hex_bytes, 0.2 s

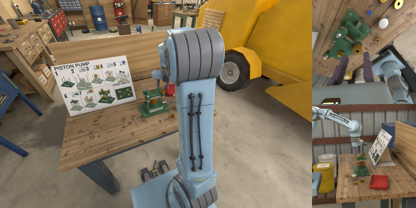R 57 391 551, 0 100 0, 97 0 -24, 38. Base. Camera 573, 0 69 73, 100 0 0

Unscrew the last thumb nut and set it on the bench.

80780E8BF800800800776800800800
